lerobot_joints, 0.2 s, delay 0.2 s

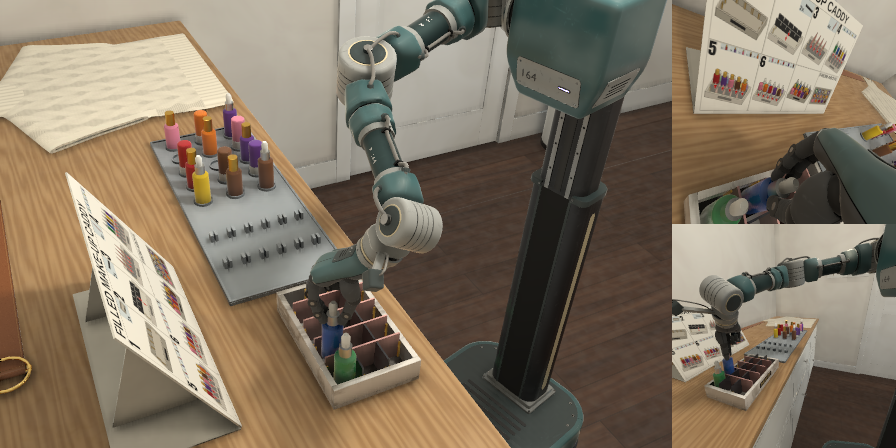R joints 81 -1 -103 62 58 -96 127, 617 44 128, 0 1 -100, 50 -87 -1, 13, tips 16 33 125, 24 61 126, 6 61 125, -10 43 56, -22 42 51. Torso joints 819. Base. Camera 1141 661 913, -52 -61 -60, -77 64 2
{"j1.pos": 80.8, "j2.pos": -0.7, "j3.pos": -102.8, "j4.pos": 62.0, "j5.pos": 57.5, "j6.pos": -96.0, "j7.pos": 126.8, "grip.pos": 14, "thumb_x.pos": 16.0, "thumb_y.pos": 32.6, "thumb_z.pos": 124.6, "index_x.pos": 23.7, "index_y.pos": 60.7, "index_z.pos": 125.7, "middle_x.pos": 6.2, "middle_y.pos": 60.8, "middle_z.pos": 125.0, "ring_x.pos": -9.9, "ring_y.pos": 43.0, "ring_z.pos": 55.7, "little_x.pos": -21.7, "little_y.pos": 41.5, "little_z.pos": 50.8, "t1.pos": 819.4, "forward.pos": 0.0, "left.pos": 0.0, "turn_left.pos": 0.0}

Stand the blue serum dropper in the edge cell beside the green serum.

{"j1.pos": 78.0, "j2.pos": -1.6, "j3.pos": -103.7, "j4.pos": 59.1, "j5.pos": 55.7, "j6.pos": -93.7, "j7.pos": 126.8, "grip.pos": 0, "thumb_x.pos": 18.0, "thumb_y.pos": 46.9, "thumb_z.pos": 120.5, "index_x.pos": 22.5, "index_y.pos": 52.4, "index_z.pos": 123.2, "middle_x.pos": 6.1, "middle_y.pos": 55.0, "middle_z.pos": 122.6, "ring_x.pos": -10.1, "ring_y.pos": 43.3, "ring_z.pos": 55.5, "little_x.pos": -21.3, "little_y.pos": 41.5, "little_z.pos": 50.8, "t1.pos": 819.5, "forward.pos": -0.1, "left.pos": -0.1, "turn_left.pos": 0.0}
